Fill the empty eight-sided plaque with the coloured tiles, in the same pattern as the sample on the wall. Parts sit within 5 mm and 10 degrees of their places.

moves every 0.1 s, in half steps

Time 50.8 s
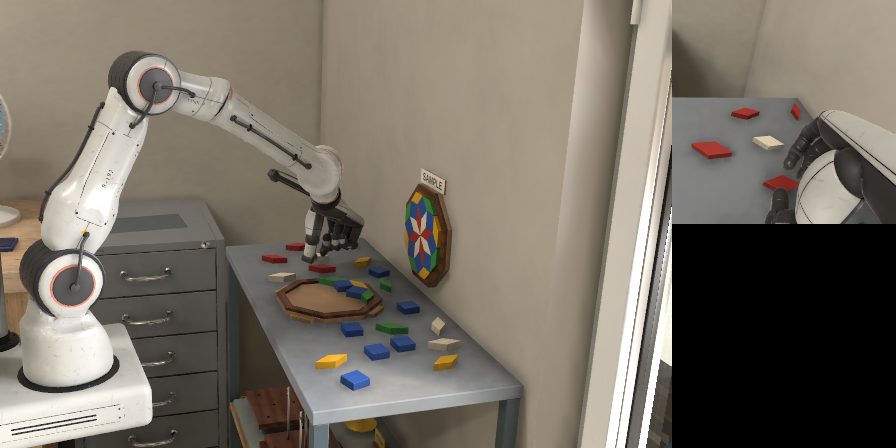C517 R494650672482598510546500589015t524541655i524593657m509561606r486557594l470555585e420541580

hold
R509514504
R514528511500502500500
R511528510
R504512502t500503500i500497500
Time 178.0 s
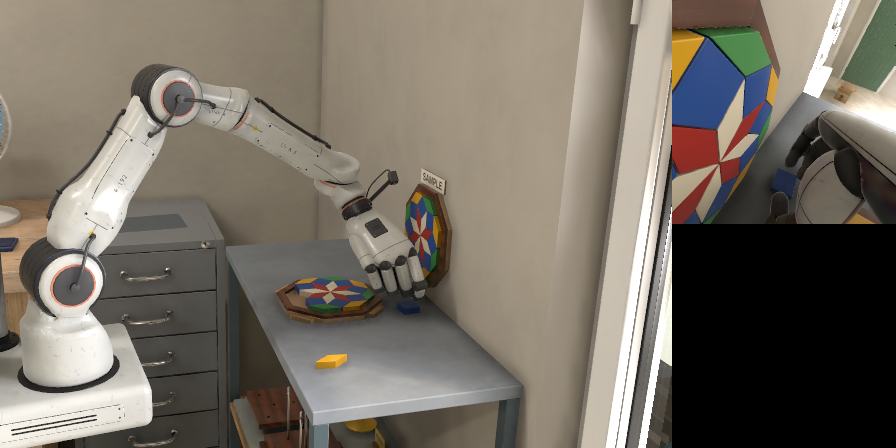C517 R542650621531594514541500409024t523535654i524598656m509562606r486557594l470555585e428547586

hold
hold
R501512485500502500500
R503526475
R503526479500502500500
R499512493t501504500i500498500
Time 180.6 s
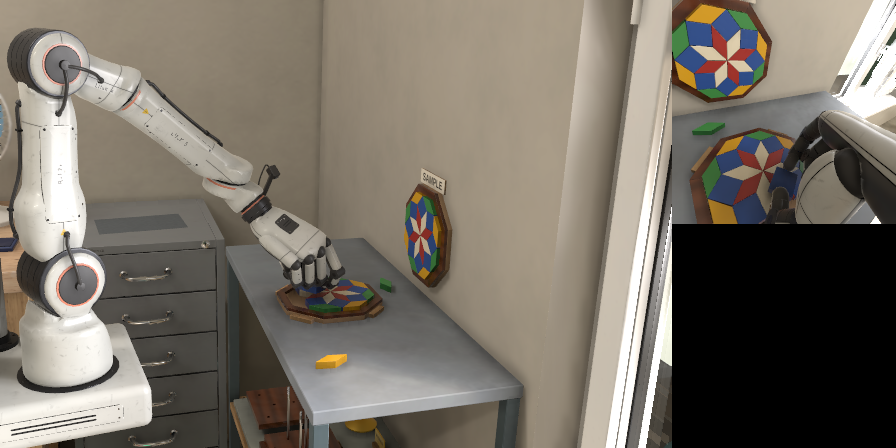C517 R491647621520594529584499446015t524541655i524592657m509564589r486561579l469560572e387531557

R464510501499486502500
R484508501
hold
R500500500501500503500
hold
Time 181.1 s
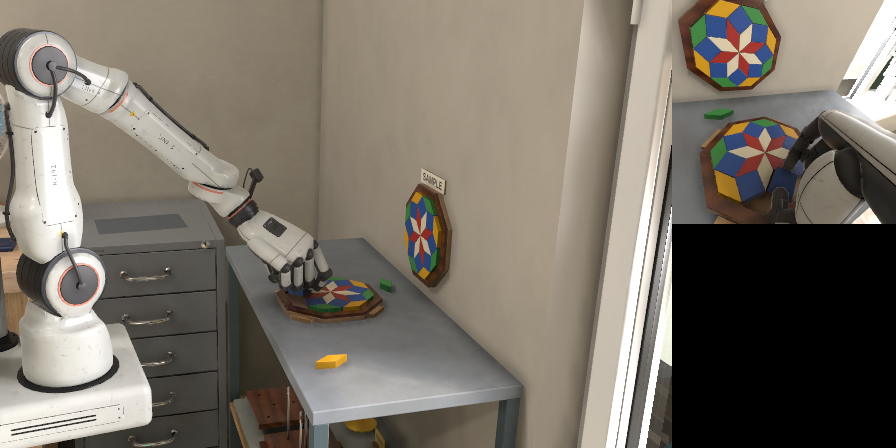C517 R486649622517594529587499452015t524541655i524592657m509564589r486561579l469560572e384532554

R501498498
hold
R501502498499498502500
R499504497497496501500
R499508497
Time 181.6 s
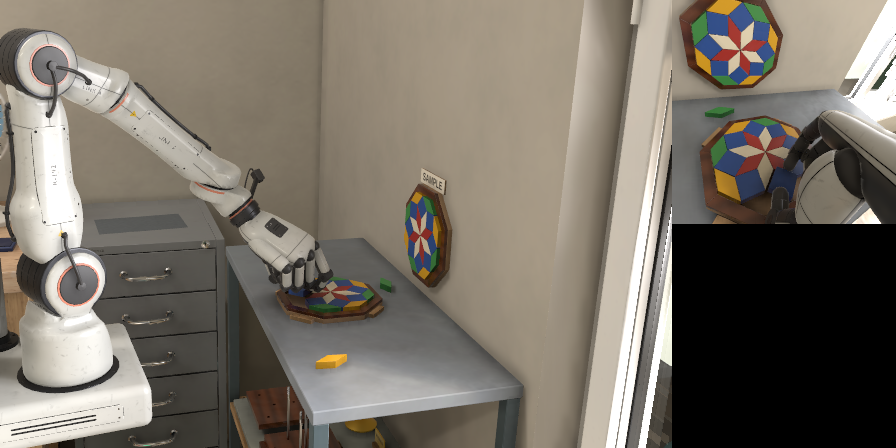C517 R486649622516594529588500453015t524541655i524592657m509564589r486561579l469560572e384531554

R501510498
R504508500
R506502501
R506504501
R503508499t500504498
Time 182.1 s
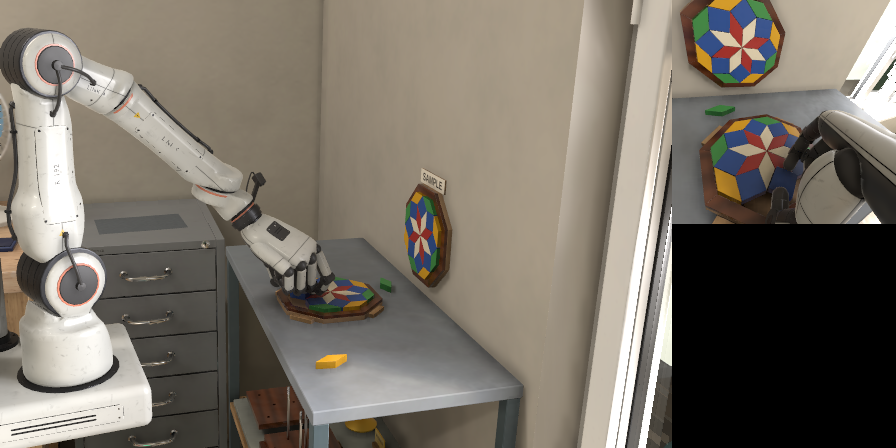C517 R487651622516594529588499453015t524541655i524592657m509564589r486561579l469560572e386531556

Rt500502499i500498499
Rt500499500i500501500
R501498498i500502500
Rt500498500i500503500
Rt500497500i500504500m500499506r500498505l501498504
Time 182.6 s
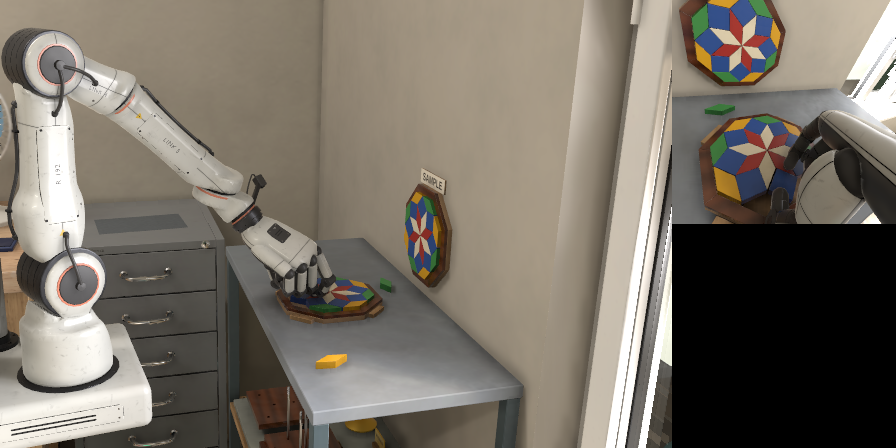C517 R487652622516594529588499453017t524540654i524594657m509564589r486561579l469560572e387531557

Rm500499508l500498504
R500498500m500500508r500497509l501497508
R505490503t500499500m500500508r500499506l500499505
R515480510500502500500t500498500m500499507r500500505l500500504
R535482524500506500500t499497500i499502500m500499506r500500503l500500502
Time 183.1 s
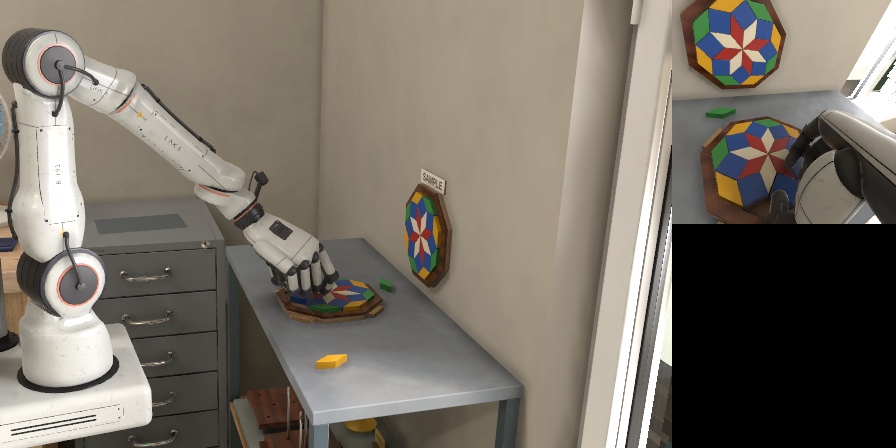C517 R489650623516594529588499453021t524537654i524596657m509562602r486558590l469557581e387531557

R554488539500508500500r500500503l501500502
R570496549500512500500l501500502
R575498552501514498500t500499500r500499502l501500502
R578498555501514498500
R578498555501512498500l500499501
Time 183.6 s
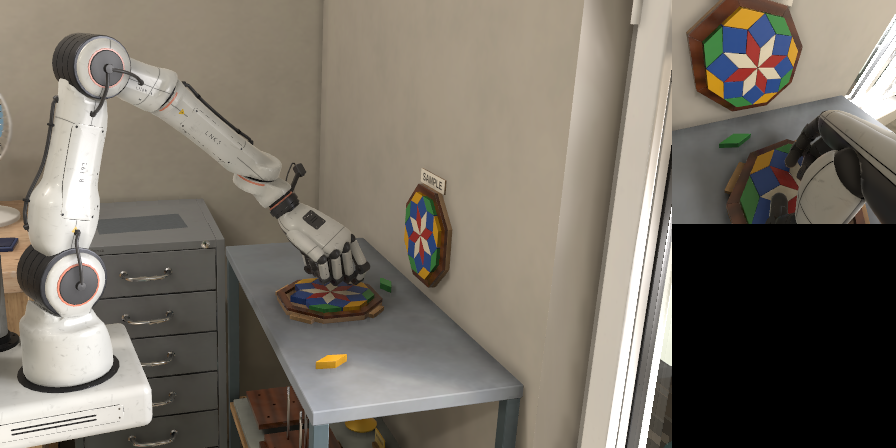C517 R505649634518595527583500444024t523534654i524598657m509562605r486557593l470556584e403534573

R578498555502512496500
R579498553504514497500
R568498548503512499500
R558502541501510498500l501500500
R542504529502506496500
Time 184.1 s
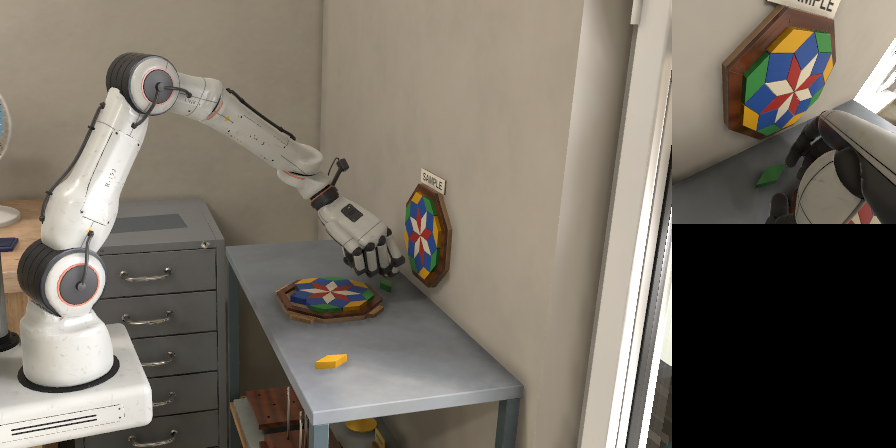C517 R527649650521594525576500434025t523534654i524598657m509562605r486557594l469556584e419543588

R525506517502504496500
R511504505
R504500502
hold
hold
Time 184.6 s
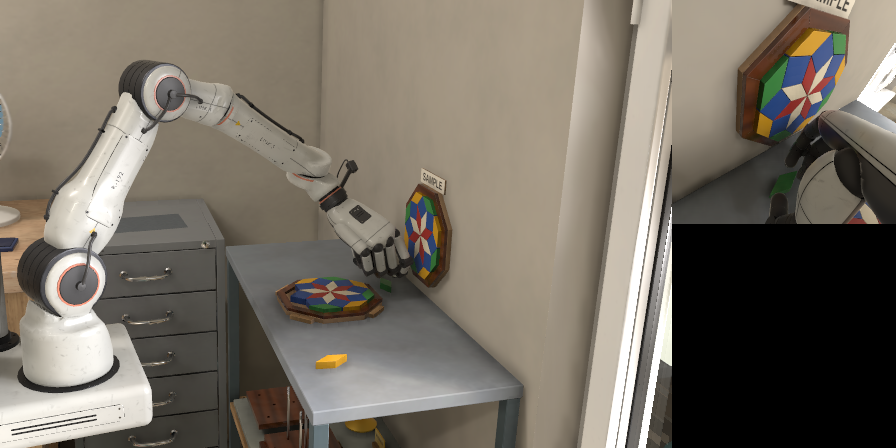C517 R531651652523594525574500433025t523534654i524598657m509562605r486557594l470556584e421545591

R505514489
R510526483500498500500
R507526486
R501514494
hold
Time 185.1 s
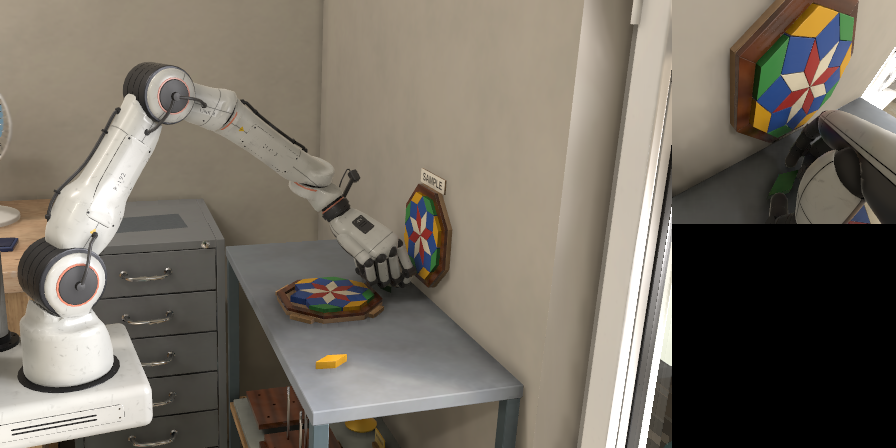C517 R532655650522594525575500434025t523534654i524598657m509562605r486557594l470556584e423546591

hold
hold
Rt501504500i501497500
Rt501510500i501491500
Rt501512500i502488500
Rt500509500i501488500
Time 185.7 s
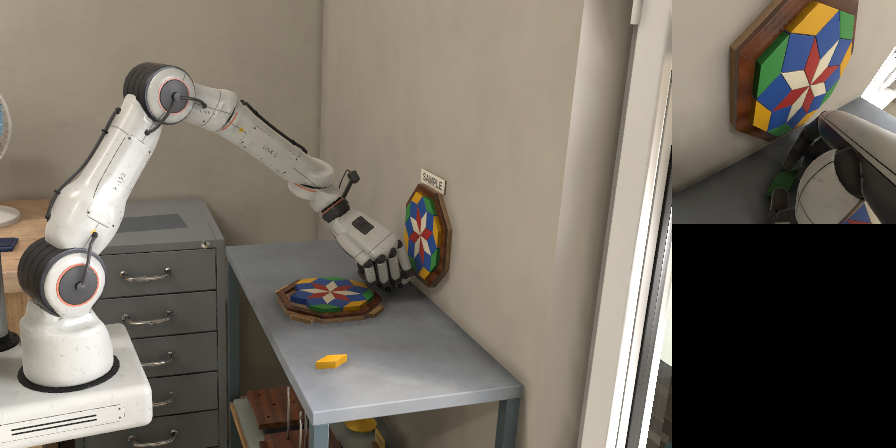C517 R532656650523594525575500434011t524543655i525590657m509562605r486557594l470556584e423546591

Rt500505500i501494500
Rt500497500i500499499
Rt500495499i501497498m500500499r500500499
Rt500498498i501495497m500500496r500500496l500500497
Rt501504498i501492498m500499495r500500496l501500496
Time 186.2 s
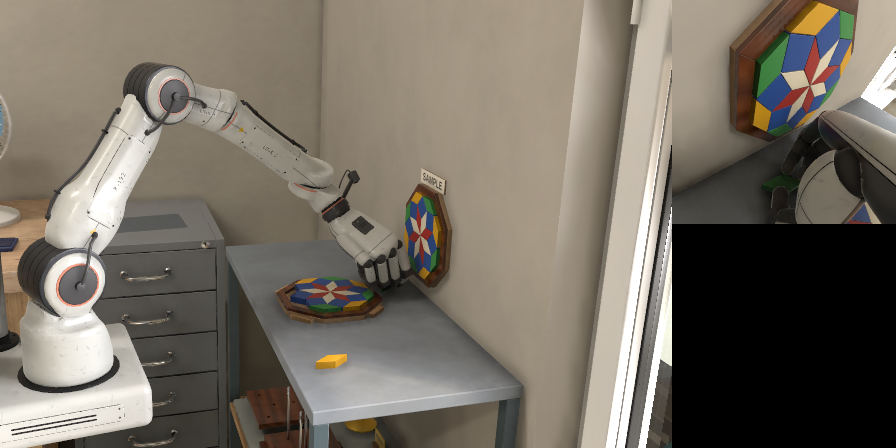C517 R532656650523594525575500434009t524542654i526583656m509562603r486557592l470556583e423546591

Rt500504501i499499501m500500502r500500502l500500501
Rt500505500i499500500r500500503
Rt500507498i500498498m500501500r500501499l500501500
Ri501495497m500500495r500500496l501501496
R499496497r500500496
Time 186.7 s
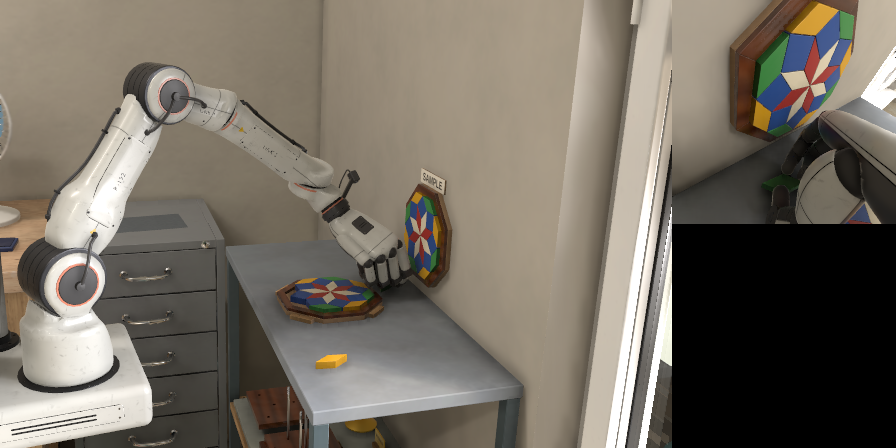C517 R532656650523594525575500434007t524544655i525584657m509562602r486557590l470556582e423546591

R499482497t500506498i501493497m500500495r500500496l501501497
R491464496500498500500m500500496r500500496l501501497
R468454484500496500500m500500496r500501496l500501497
R441458471500496500500i501494497m500500496r500501496l500501497
R420472464500494500500m500500496r499501496l500501497
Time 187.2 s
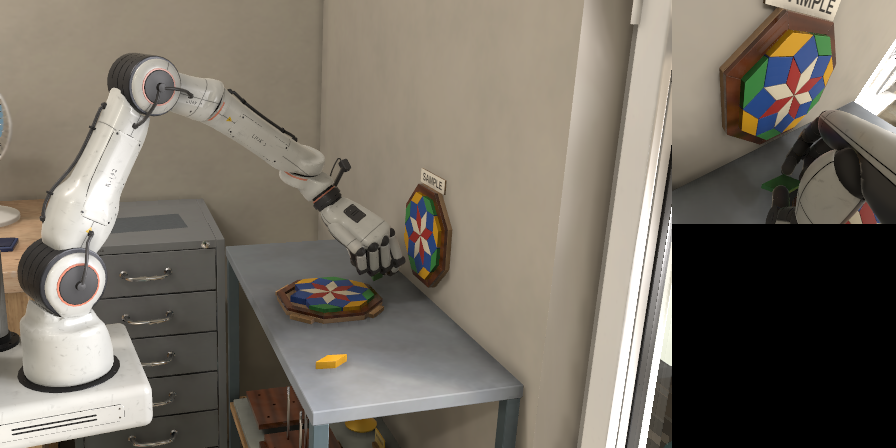C517 R526648647522594526576499435007t524544655i525584656m509562594r486558584l470558576e416541585

R406490459500492500500m500500496r499501496l500501497
R402500455500492500500m500501497l500501497
R402500455499492502500m500502498r500502498
R404500456499492502500
R402500455498492504500
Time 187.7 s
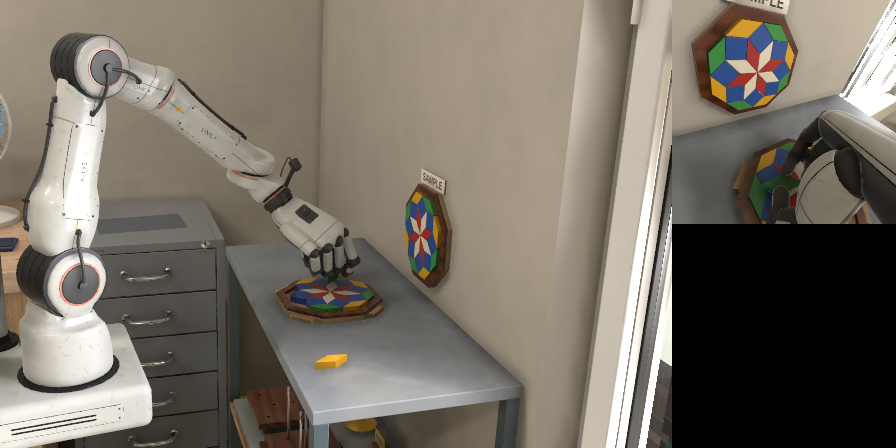C517 R500646636522594527581498441008t524544655i525584656m509563590r486560580l469559572e398533570

R409502458498492504500m500501499r499502499
R423504465
R446510474499496502500
R466512483499496502500
R484510492
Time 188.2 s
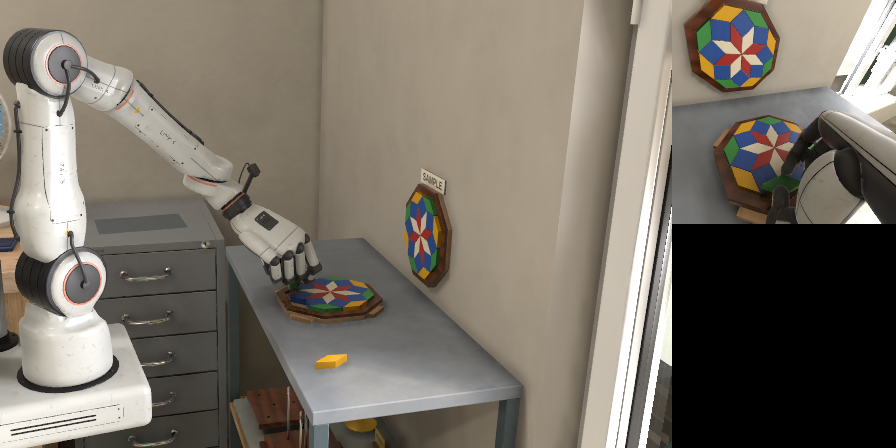C517 R482648628521594528584498445009t524544655i525584656m509564589r485561579l469560572e387531557

hold
hold
R501498498501500503500
hold
hold
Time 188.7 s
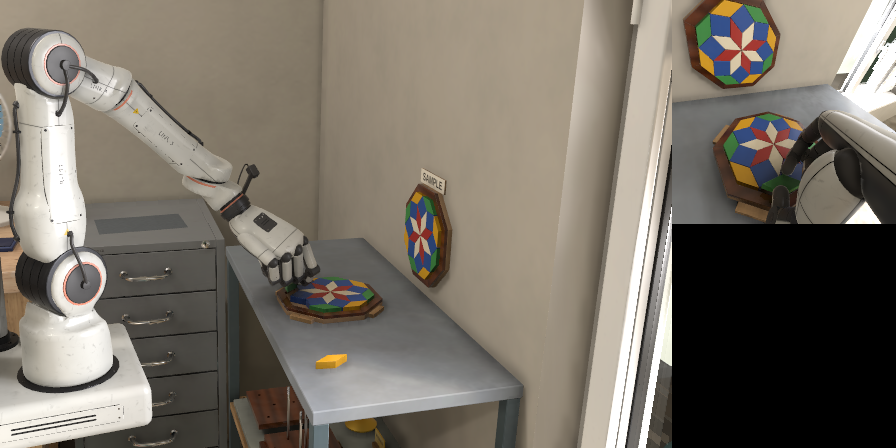C517 R481649628519594528584500445009t524544655i525584656m509564589r485561579l469560572e387531557

R500500500
R500502500497494501500
R501506498496490503500
R501508498
R501510498
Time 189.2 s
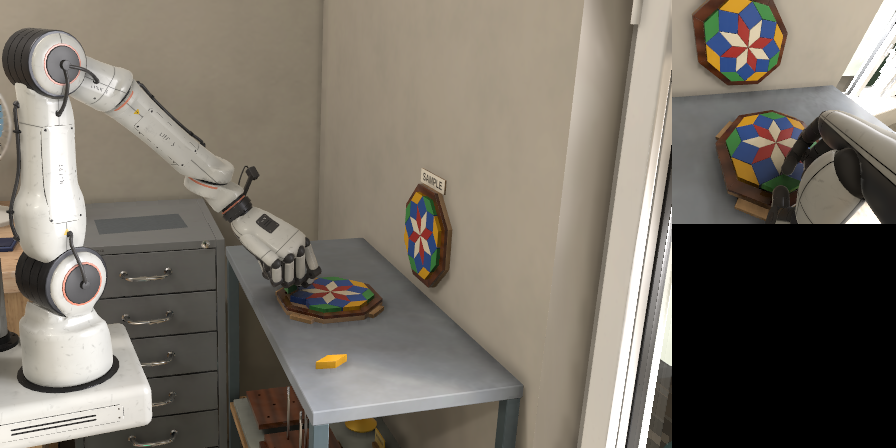C517 R482650628516595527586500449009t524544655i525584656m509564589r485561579l469560572e387531557

R504506497
R507502495
R507504495
R502508496t500506498i501496498
Rt500502499i500498499
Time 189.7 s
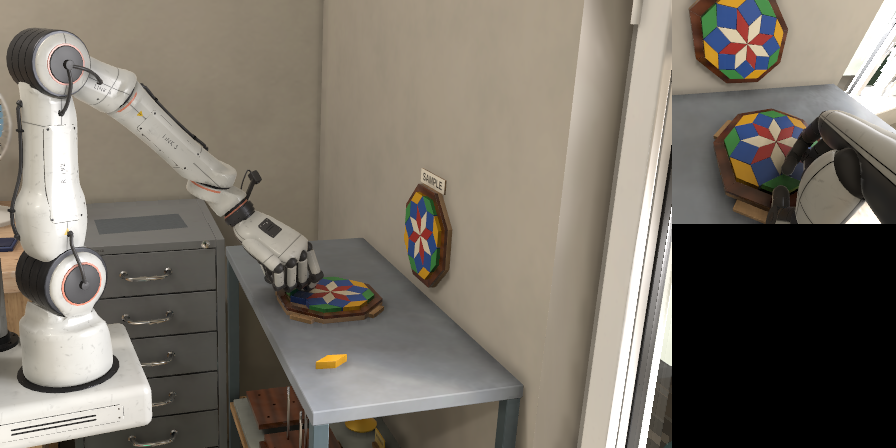C517 R483652628516595528586500449009t524544655i525584656m509564589r485561579l469560572e388531558

R501498498t500499500i500501500
Rt500498500
Rt500497500i500502500
Rt500496500i499506500m500499504r500499502l500499502
Rt500499500i499506500m500499508r501495505l501496504
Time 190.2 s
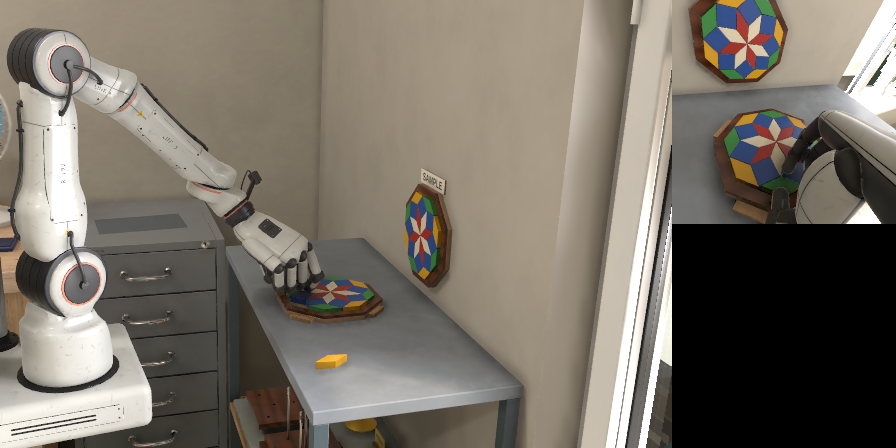C517 R483652628516595528586500449012t524542655i525586656m509564589r485561579l469560572e388531558

Rt500501499m499499508r500499507l500498506
Rm499500508r500499505l502497506
R503490490m500499507l501499507
R505480476499500502500t501499500i500502500m500500503r500500503l501499506
R514482447497502501500m500500503r500500503l500500503
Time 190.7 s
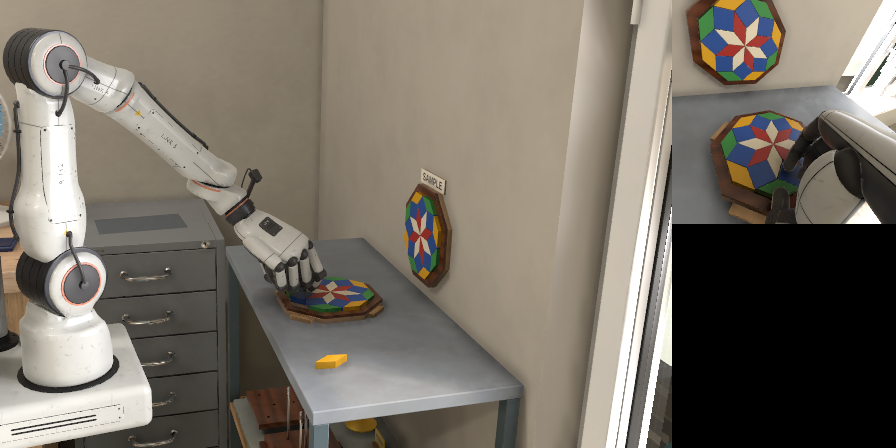C517 R483650625516595527586500449014t524542654i524592657m509562602r486558588l470555583e386531556

R522490422496504503500t500499500m500500503r500500503l500500502
R526494404496504503500r500500503
R528496400495504502500r500500503
R529498394
R528500396496504500500r500499502
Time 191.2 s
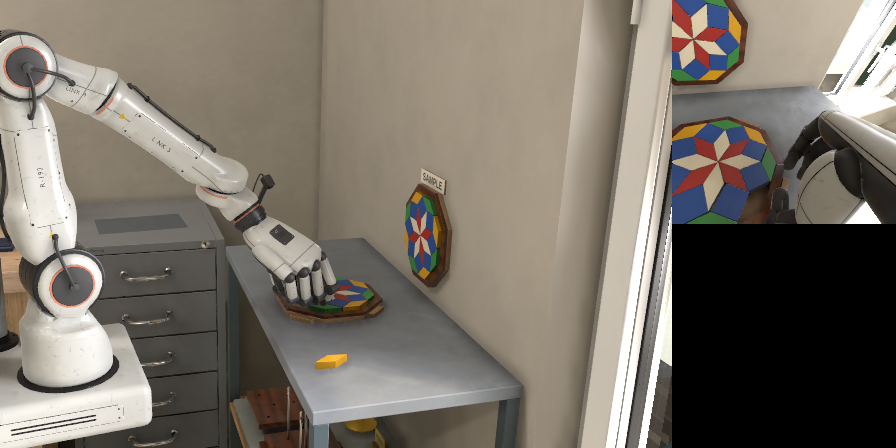C517 R490649601514596524585501447016t524540654i524593657m509562605r486558593l469555585e378532551

R528498396493506501500
R531498395493506501500
R530498397493506501500
R528498396493506501500
R526500404493504501500
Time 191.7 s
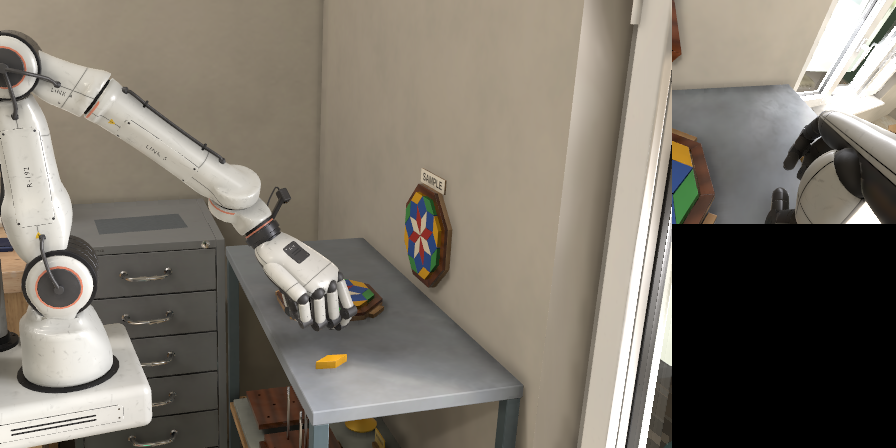C517 R498649573512597520583501444016t524540654i524593657m509562605r486557594l469555585e374532554

R524502414493504501500
R517504437
R512504457
R506504478
R502500492
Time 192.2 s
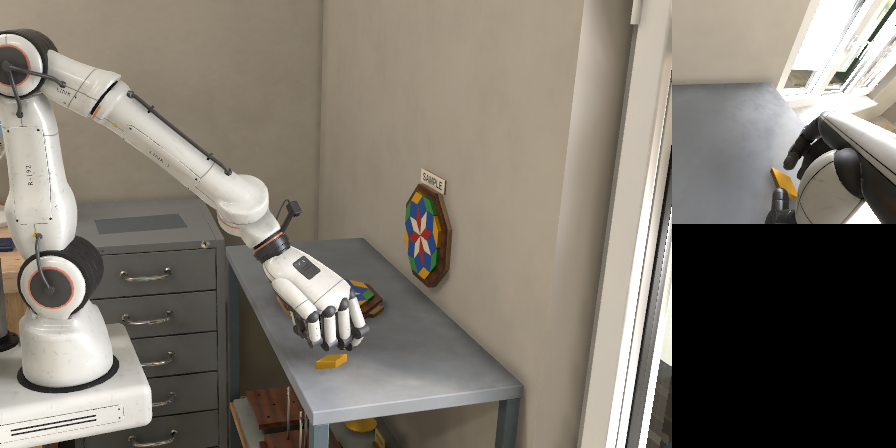C517 R502650558512598518582501443016t524540654i524593657m509562605r486557594l469555585e378532557

R499498497498502499500
hold
R501500498
R506514492500502500500
R511528481500504500500
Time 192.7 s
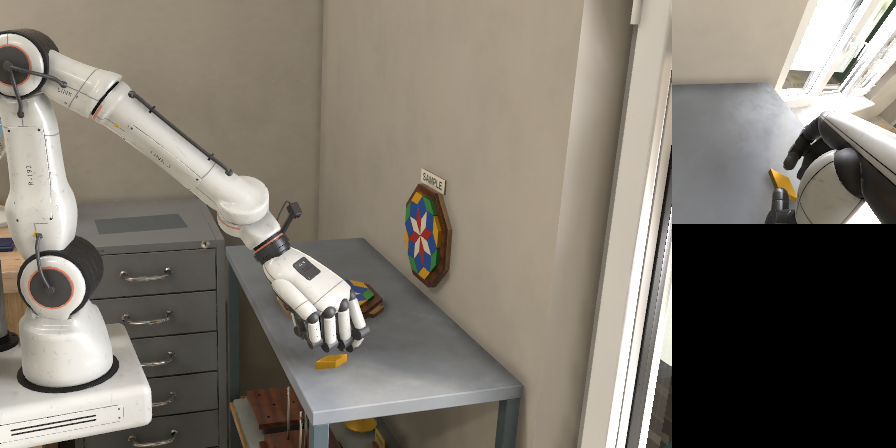C517 R502651557512598517581500442016t524540654i524593657m509562605r486557594l469555585e379532557

R508526484
R503514493t500502500i500498500
R498506499t500508500i501492500
R498502499t500511500i501488500
R500500500t500509500i500493500
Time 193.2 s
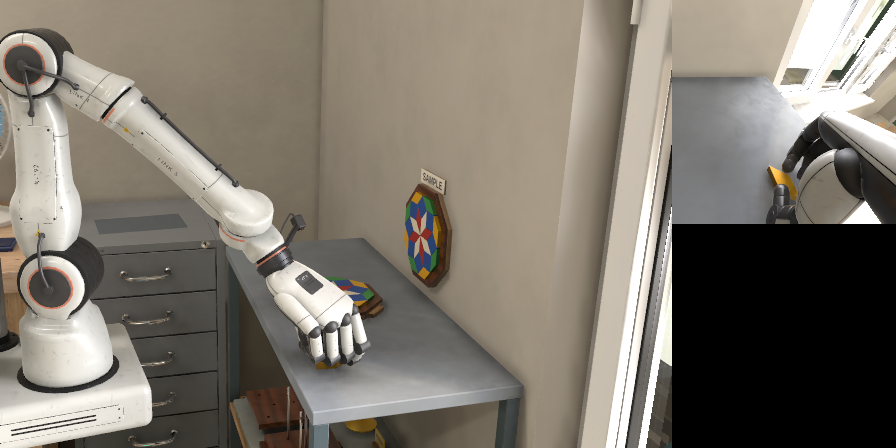C517 R503656555512598517581500441008t524546654i525588657m509562605r486557594l469555585e383531557

Rt500496500i500499499
Rt501498498i501496497m500500499r500500498l501501498
Rt501501497i501494496m500500495r500500496l501501496
Rt501505498i501493498r500500496l501501496
Rm500500495r500500496l501501496
